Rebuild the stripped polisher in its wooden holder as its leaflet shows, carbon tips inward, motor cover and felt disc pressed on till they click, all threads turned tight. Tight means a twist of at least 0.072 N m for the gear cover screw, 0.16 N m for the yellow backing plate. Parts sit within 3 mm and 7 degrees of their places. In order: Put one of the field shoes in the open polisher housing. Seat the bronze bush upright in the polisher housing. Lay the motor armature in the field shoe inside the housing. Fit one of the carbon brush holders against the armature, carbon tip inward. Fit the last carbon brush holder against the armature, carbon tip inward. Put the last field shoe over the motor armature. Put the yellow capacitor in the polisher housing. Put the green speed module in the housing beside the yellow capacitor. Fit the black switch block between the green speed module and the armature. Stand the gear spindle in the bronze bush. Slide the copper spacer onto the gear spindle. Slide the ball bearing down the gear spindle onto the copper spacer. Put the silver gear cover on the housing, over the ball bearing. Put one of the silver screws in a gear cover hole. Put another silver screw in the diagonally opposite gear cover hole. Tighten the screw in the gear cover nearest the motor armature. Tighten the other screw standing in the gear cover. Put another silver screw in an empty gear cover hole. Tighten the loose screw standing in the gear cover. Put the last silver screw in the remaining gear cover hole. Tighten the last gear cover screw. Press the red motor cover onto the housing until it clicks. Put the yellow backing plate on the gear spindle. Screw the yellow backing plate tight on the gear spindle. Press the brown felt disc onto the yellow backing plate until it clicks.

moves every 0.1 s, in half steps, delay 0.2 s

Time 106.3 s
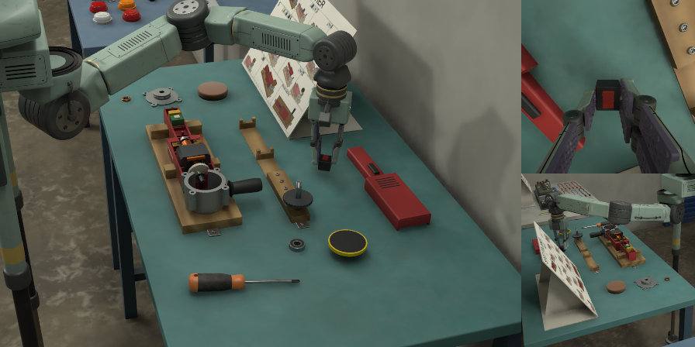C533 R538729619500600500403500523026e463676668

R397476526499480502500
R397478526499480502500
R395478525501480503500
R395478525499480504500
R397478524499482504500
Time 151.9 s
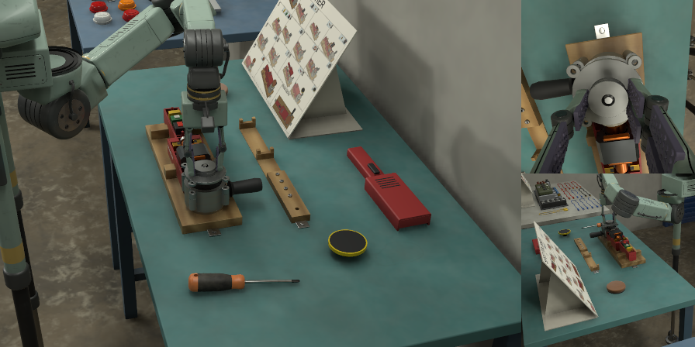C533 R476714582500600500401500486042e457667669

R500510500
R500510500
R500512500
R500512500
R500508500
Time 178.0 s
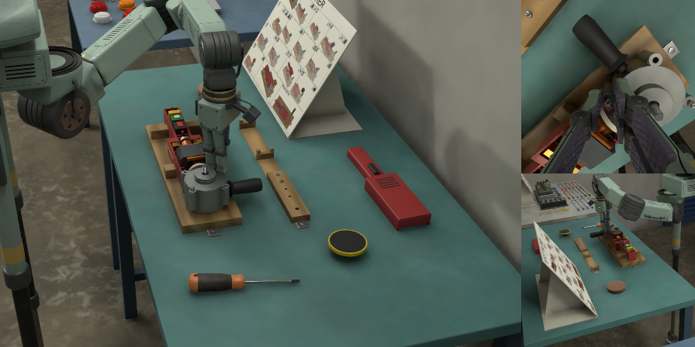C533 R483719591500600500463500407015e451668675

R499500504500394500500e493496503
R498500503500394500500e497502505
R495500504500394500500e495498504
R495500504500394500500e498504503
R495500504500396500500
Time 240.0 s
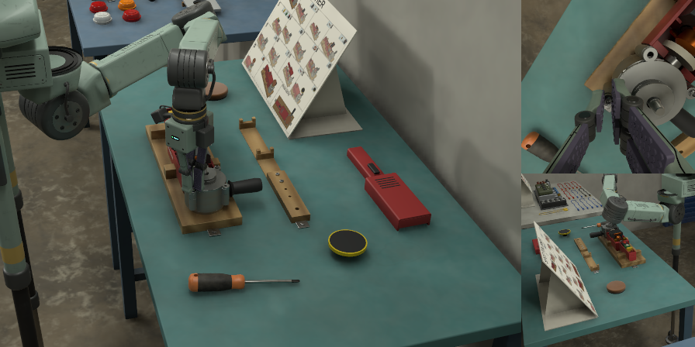C533 R469719572499600500556500583007e468676660

hold
hold
hold
R500484500
R502464501
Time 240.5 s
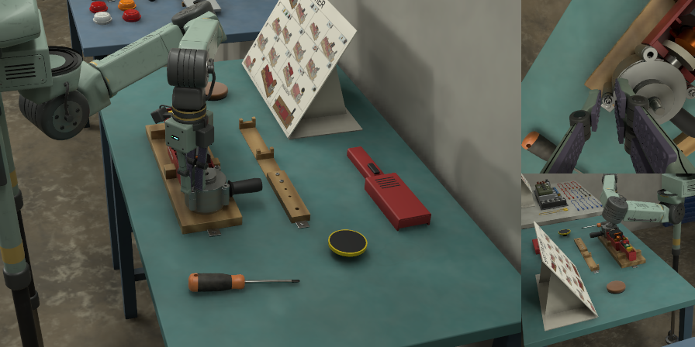C533 R469719572499600500556500583015e468675660

R507440505500496500500
R515432510501488498500
R528448519501462498500
R540476527500436500500
R548496533500418500500e461466529
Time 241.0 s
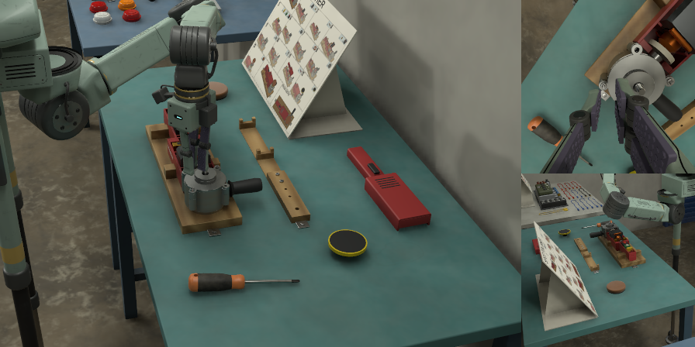C533 R471707573500600500551500586016e467671660

R554500537500412500500e457464527
R558504540500410500500
R558508540500412500500
R558512540501412498500e483498518
R559516541501412498500e491510516
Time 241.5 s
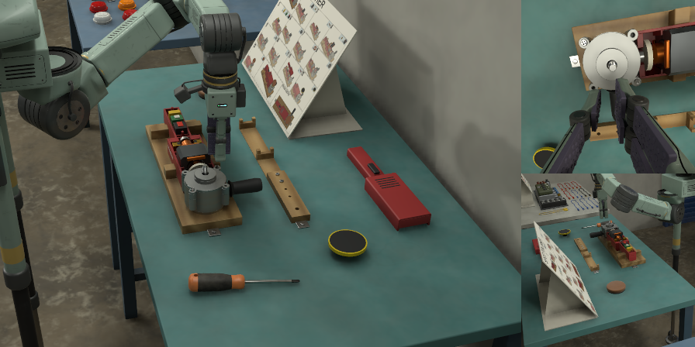C533 R485706582499600500479500598016e458662666

R559522541499414497500e490506515
R557526541499412497500e494510513
R557526541501410498500e499518512
R558528540500410500500
R553530536500412500500
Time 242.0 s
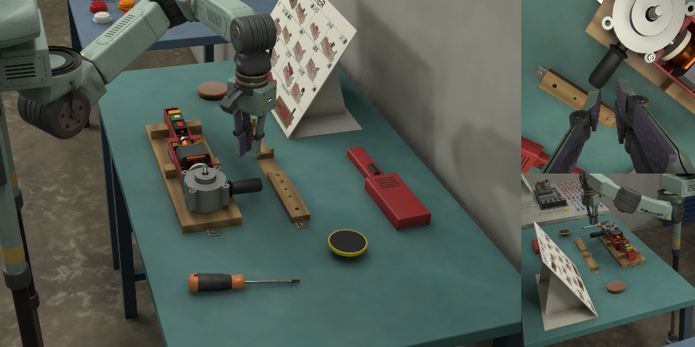C533 R500711592500600500416500554016e455663669

R548532533501416498500e505518506
R545548531501430498500e513538509
R541562528501448498500
R530558520501466498500
R518544512499476497500
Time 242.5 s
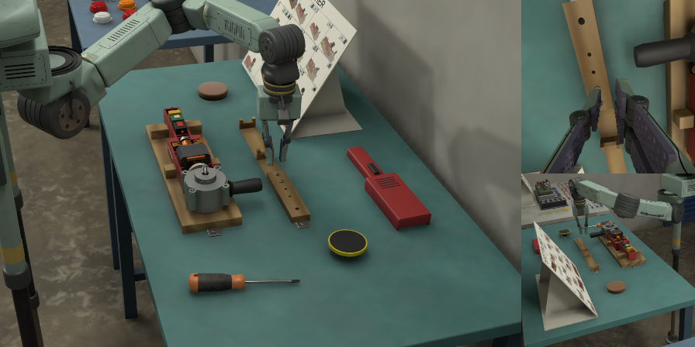C533 R513721601499600500401499486016e456668671

R508526506498486499500
hold
hold
hold
R500516500
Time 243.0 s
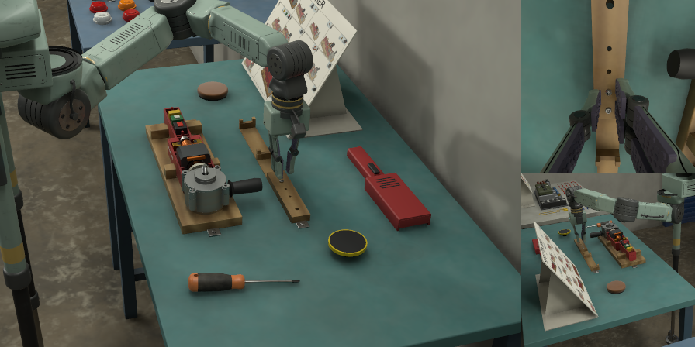C533 R516729604500600500404500471016e457672672

R500534500
R499538497
R499528497
R498514499
hold
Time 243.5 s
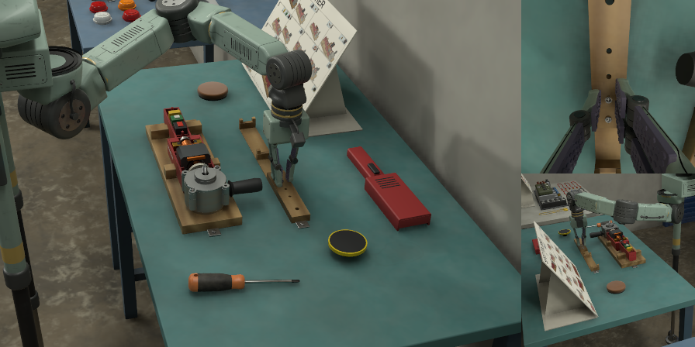C533 R516735603500600500404500471016e457674672

hold
R502502501500500500484
hold
hold
hold
hold
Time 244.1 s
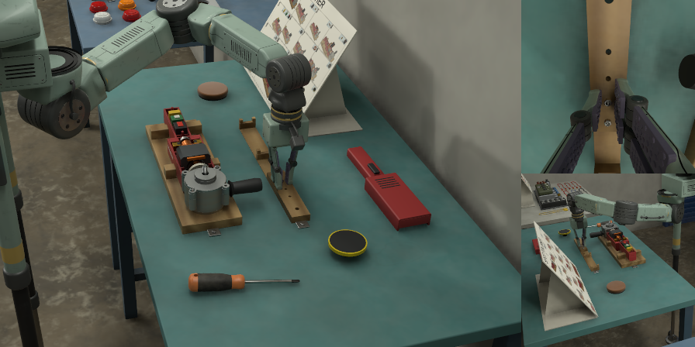C533 R516736604500600500404500471011e458675673

hold
hold
hold
hold
hold
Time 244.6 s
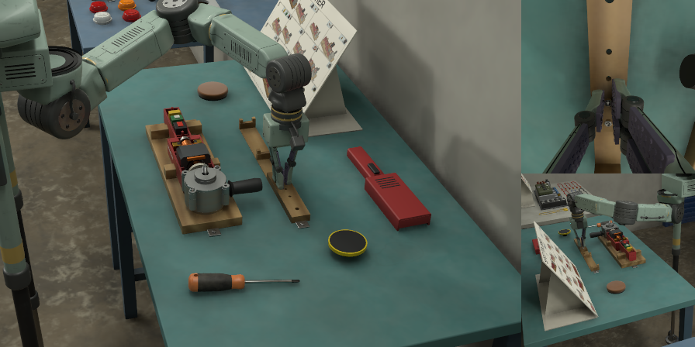C533 R516736604500600500404500471008e458675673

R500502500
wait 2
R500486500
R498468499500498500500
R495448494500486500500
R486438488500470500500
R478436480500444500500e493462488
R471440475500422500500e498474489
R465448469502412501500e501482488
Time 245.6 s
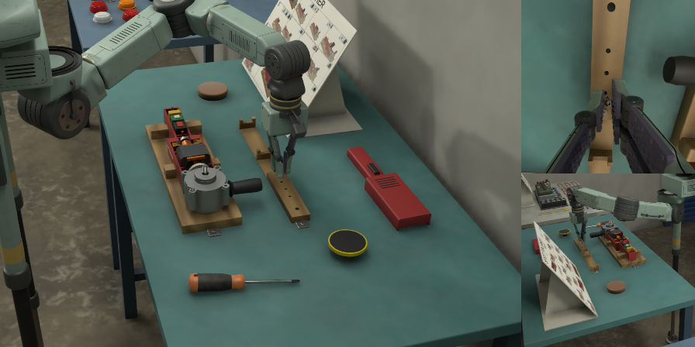C533 R515727602500600500408500461008e456670672

R462454464499408502500e503486488
R462468464499406502500e502488489
R467484470500408500500e505494493
R464492471500408500500e505496493
R464492468499406502500e506496492
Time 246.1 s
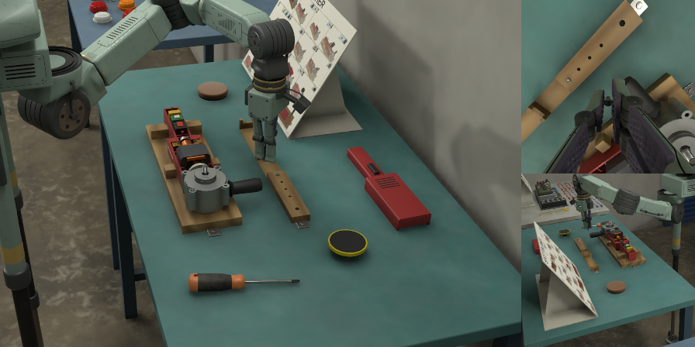C533 R506714594500600500460500408008e456664669

R464492468499408502500e505492489
R465492469499406502500e507494490
R467492470500406500500e511504491
R469494471500408500500e512504489
R465496469500406500500e513504487
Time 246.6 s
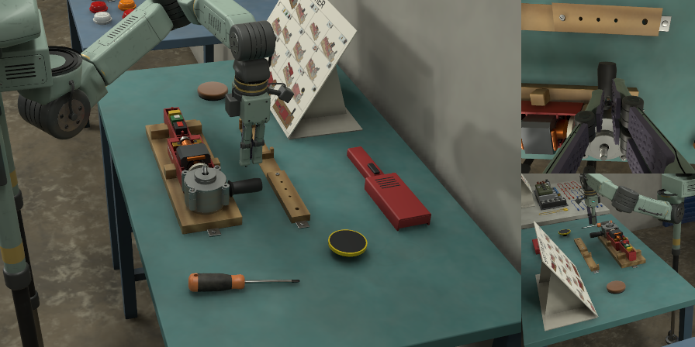C533 R497712587500600500540500408008e457663667

R464496468500410500500e503482485
R467504470499420502500e505490486
R474514477499436502500e510504492
R486520488499462502500e511514498
R496520495
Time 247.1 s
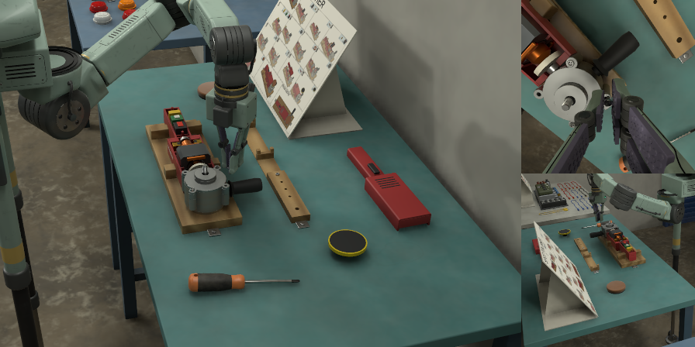C533 R488711579501600501593500464008e459661663

R500512500
hold
R500500500
hold
hold
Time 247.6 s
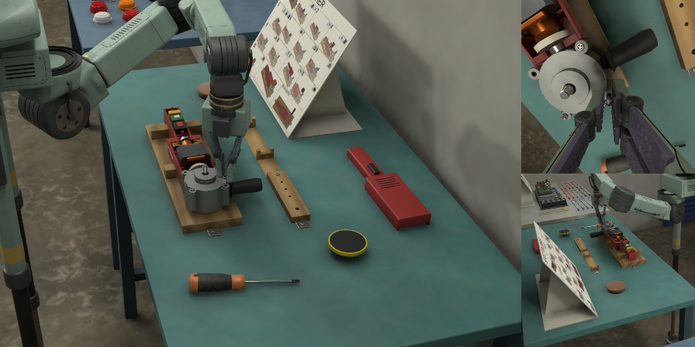C533 R486714577500600500598500480008e461663663

R500502500
R502506501
R502510501
R500510500500498500500
R500510500
R500512500
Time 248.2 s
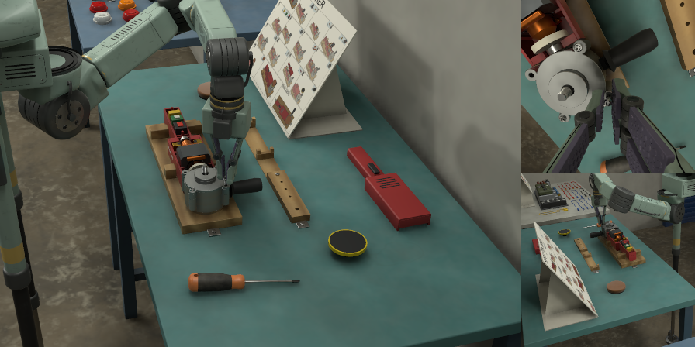C533 R487716577500600500598500480008e461664663

R500512500
R500510500
R500506500
R500498500
hold
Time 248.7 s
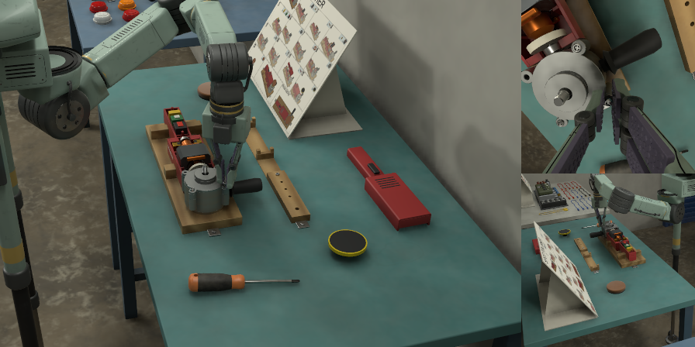C533 R486718577500600500598500481008e461664663

hold
hold
hold
hold
R504498498500548500500
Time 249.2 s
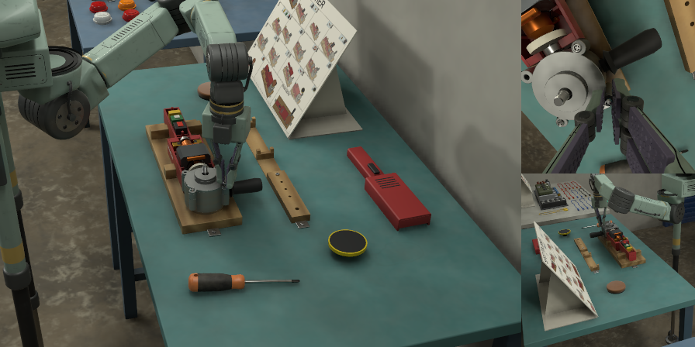C533 R486718577500600500598500481008e461664664

R505500496500594500500
R505500496498616499500e527554496
R505500496498620499500
R505500493500620500500e513522495
R505500493500618500500e510510492
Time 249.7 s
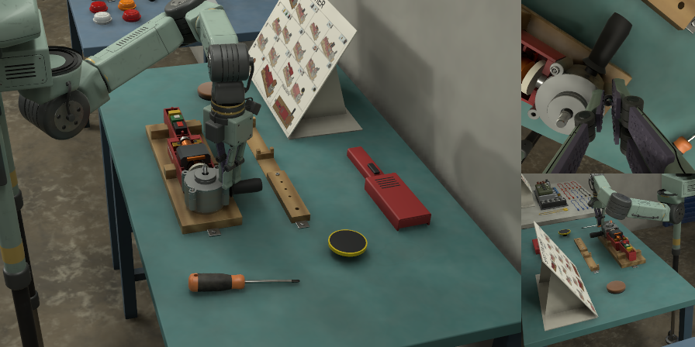C533 R487718577500600500568500427008e464671663

R502500494500616500500e503498495
R502500494500618500500e505506496
R500500493500618500500e499492497
R499500494500616500500
R499500494500616500500e501496498
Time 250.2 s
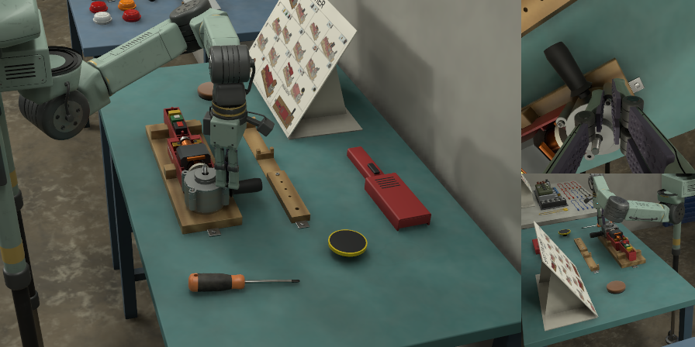C533 R488718575500600500469500405008e467674661

R498500496500620500500e504506498
R497500498500616500500e497492501
R497500498500618500500e501504503
R496500499500616500500e496494502
R496500499500616500500e502506501
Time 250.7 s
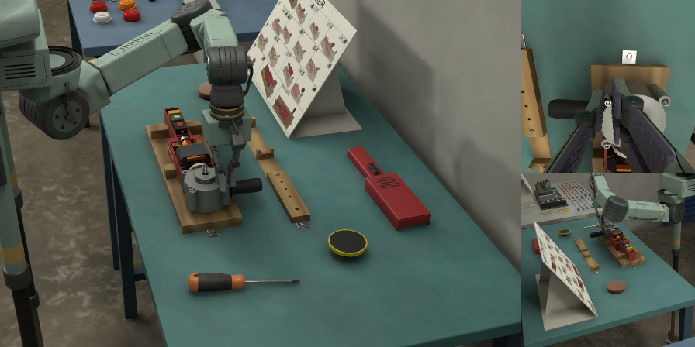C533 R486718574500600500402500479008e468674661

R496500502500618500500e498500503
R496500502500610500500e501506503
R499500502500574500500
hold
R503500499500504500500
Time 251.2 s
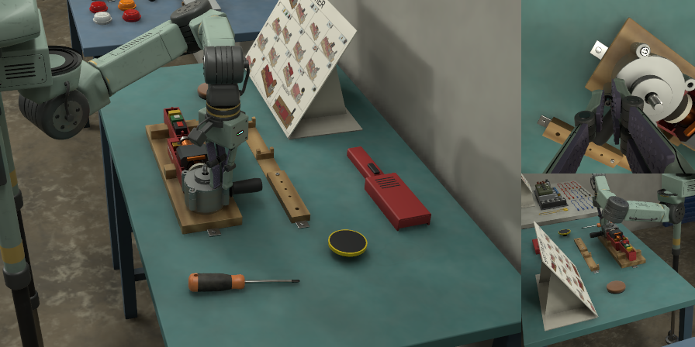C533 R485718575500600500430500571008e467675661

hold
R503500499500492500510
R504500498500454500507
R504500498500412500500
R504500498500388500500
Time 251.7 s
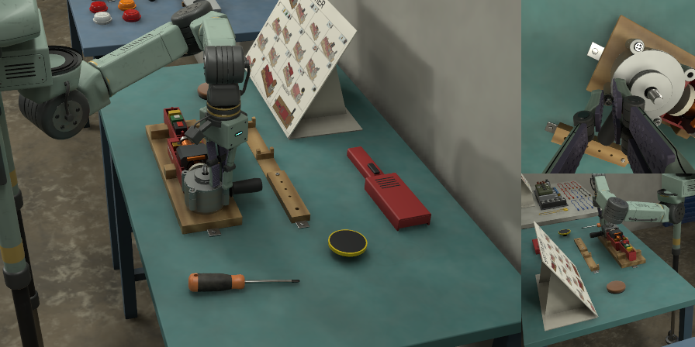C533 R485718575500600500430500572012e468676661

R506500499500382500500
R507500500500384500500e489476498
R506500502500384500500e492486502
R504500501498386499500e499502502
R505500503501384498500e498500503
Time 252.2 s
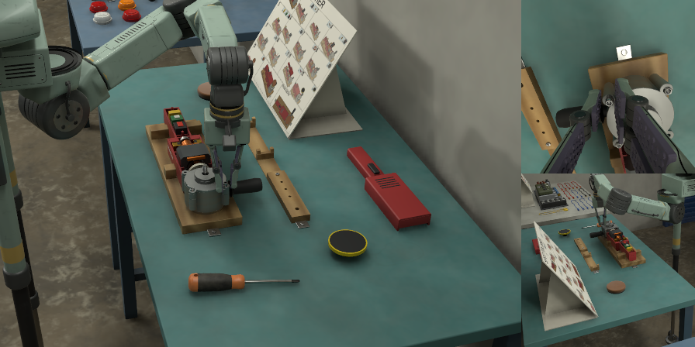C533 R487718574500600500402500482015e464666661

R504500505500386500500e501508503
R504500505500384500500e495496504
R501500506500386500500e497500505
R499500504500384500500e495494504
R498500506500386500500e497500505
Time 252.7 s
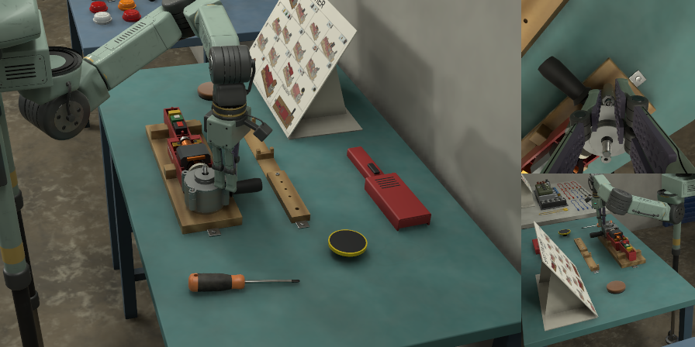C533 R488718575500600500465500406015e463666662

R498500506500384500500e499506504
R498500506500384500500e497502505
R498500503500386500500e495496504
R496500502500386500500e493492503
R496500502500400500485
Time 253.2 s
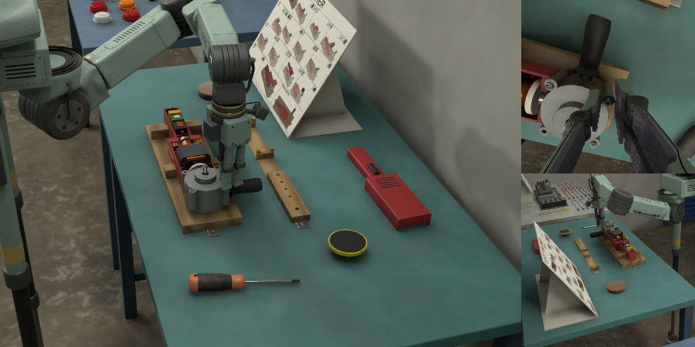C533 R487718577500600500562500422015e462666663

R499500502500476500500
R503500499500560500500e517530500
R505502496500606500500
R505502496500614500500
R503500495500616500500
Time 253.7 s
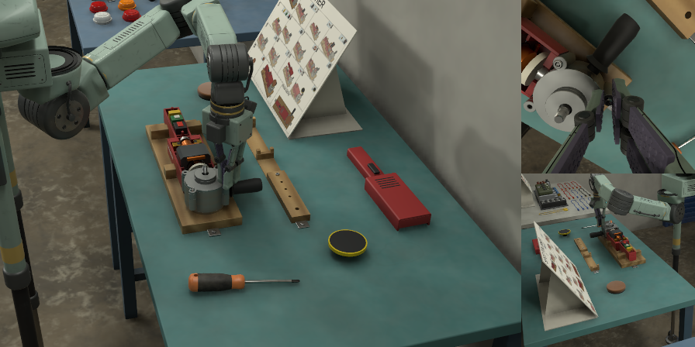C533 R487718577500600500577500436008e462666663

R503500495500614500500e515526493
R502500494500614500500e510516492
R502500494500616500500e501498498
R499500494500616500500e504504498
R499500494500614500500e499492497
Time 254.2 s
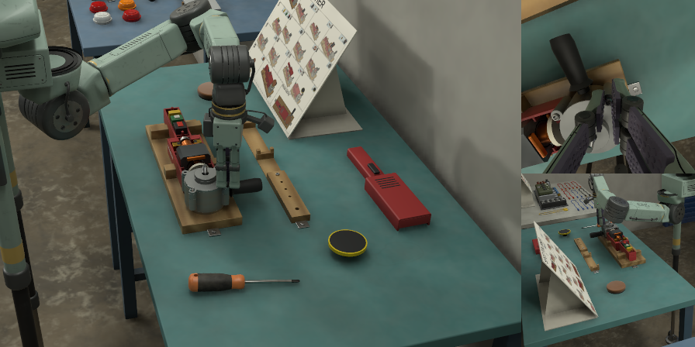C533 R488718576500600500485500401007e467675662

R498500496500616500500e502500497
R498500496500616500500e497492501
R497500498500614500500
R497500498500616500500e502504501
R496500499500614500500e502504501
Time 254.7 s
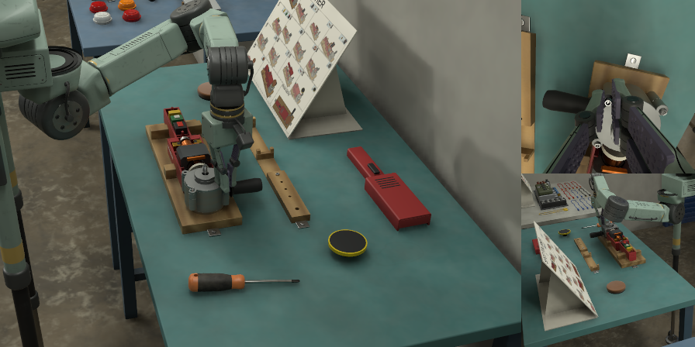C533 R487718574500600501408500462007e467674661

R497500501500614500500e497494501
R497500501500616500500e498500503
R497500501500606500500e492486504
R499500502500570500500e491482503
hold
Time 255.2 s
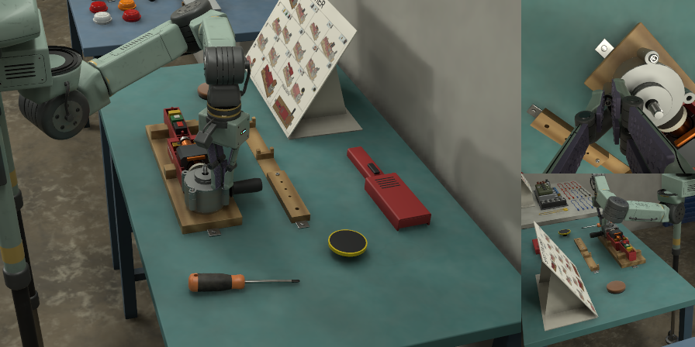C533 R485718575500600500420500559007e468675661

R503500499500506500500
hold
hold
R504500498500452500510
R505500496500406500507
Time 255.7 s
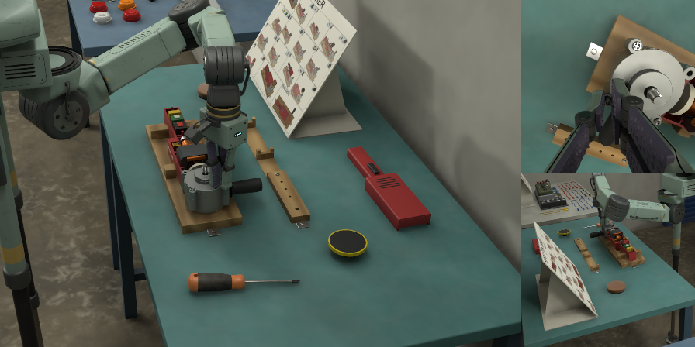C533 R485718575500600500434500575007e467673662

R507500497500382500500
R506500499498382499500e489478498
R506500499498384499500e496492499
R504500501500386500500e503504499
R505500503500386500500e503506499
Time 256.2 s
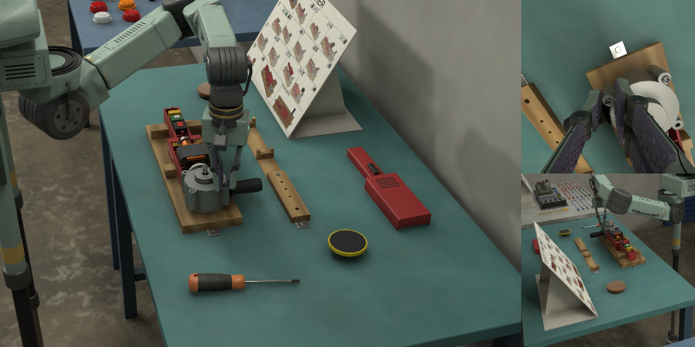C533 R486718574500600500400500501015e464666661

R505500503500386500500e499502502
R505500503500386500500e499500502
R504498505500384500500e496494502
R501500506500386500500e497500505
R500500507500384500500e495498504
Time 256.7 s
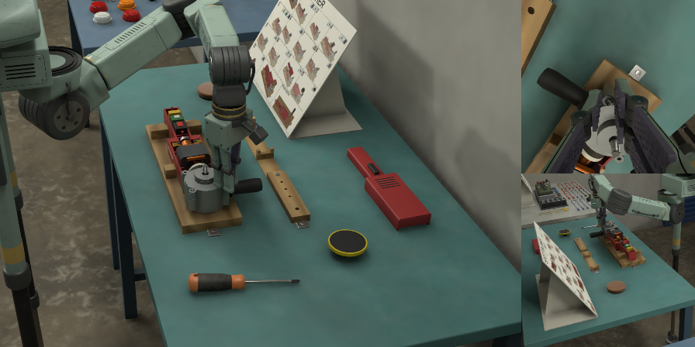C533 R488718575500600500447500415014e464666661

R499500504500386500500e499506504
R499500504500386500500e493492503
R497500505500384500500e498502503
R497500505500386500500e496498502
R496500502500384500500e501504503
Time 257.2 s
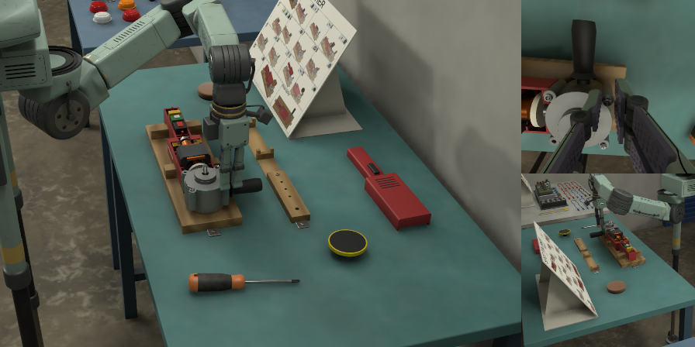C533 R488718576500600500545500411015e462666663

R496502502500400500485
R497502501500476500500e503508499
R503500499500560500500
R505500496500606500500
R505500496500614500500
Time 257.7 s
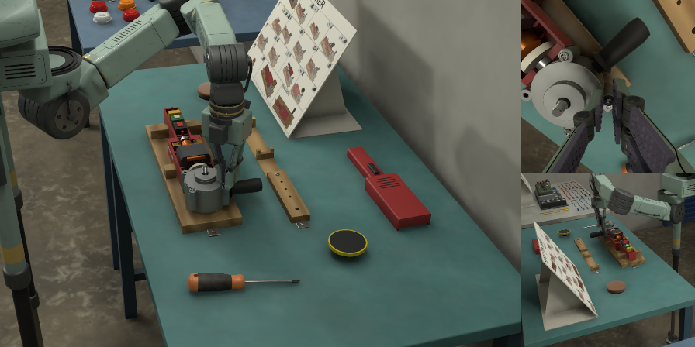C533 R487718577500600500588500452009e462666663

R503500495500616500500e519532494
R503500495500618500500e512518493
R502500494500616500500e505500493
R502500494500614500500e503500495
R499500494500616500500e507506493
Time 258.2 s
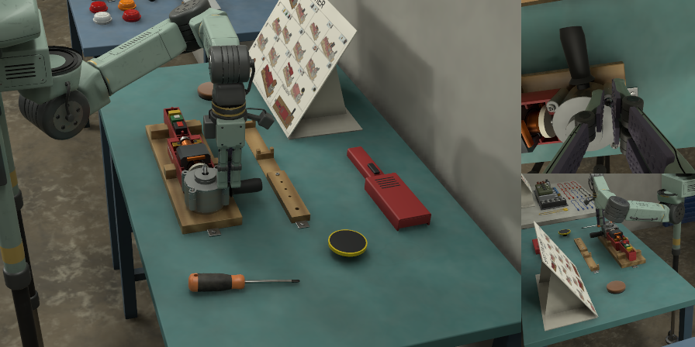C533 R488718576500600500505500400007e467674662

R499500494500614500500e504504498
R499500494500616500500e504504498
R498500496500616500500e500498500
R497500498500614500500e501500498
R497500498500616500500e498494499
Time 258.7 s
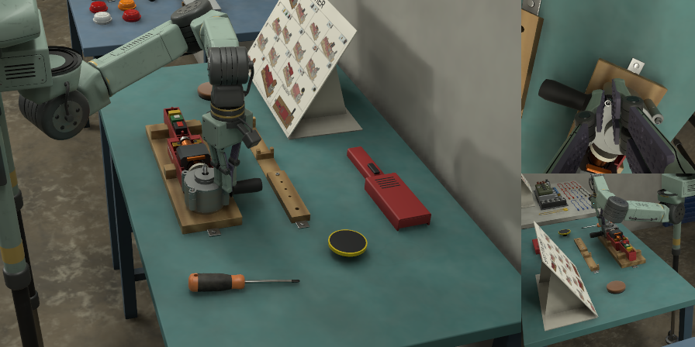C533 R487718575500600501417500444007e468675661

R496500499500618500500e499500502
R497500501499616502500e498500503
R497500501499616502500e501506503
R497500501500606500500e495492504
R499500502500568500500
